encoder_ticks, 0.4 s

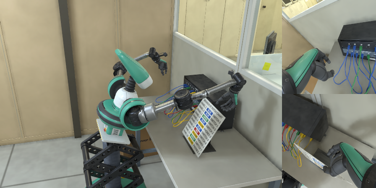R joints 130 20 -90 12 -72 115 -172, 619 -281 1049, -61 36 -71, 78 10 -62, 40, tips 15 19 124, 21 74 125, 4 75 125, -12 75 122, -28 77 109. L joints 150 79 -94 118 -100 101 -103, 491 345 1054, 14 -16 -98, -76 -65 0, 14, tips 15 -26 124, 15 -67 125, 7 -43 74, -10 -40 66, -21 -39 59. Torso joints 118. Base. Camera -269 -1542 1776, 26 87 -41, 96 -28 0
3526,2279,1027,2179,1227,3359,90,40,15,19,124,21,74,125,4,75,125,-12,75,122,-28,77,109,3759,2952,975,3395,911,3192,881,14,15,-26,124,15,-67,125,7,-43,74,-10,-40,66,-21,-39,59,118,0,0,2048

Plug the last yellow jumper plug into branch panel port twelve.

3546,2427,1048,2444,1247,3304,248,40,15,20,124,21,74,125,4,75,125,-12,75,122,-28,77,109,3758,2952,974,3395,911,3191,881,14,15,-25,125,15,-68,125,6,-43,73,-10,-40,66,-21,-40,59,119,0,0,2048
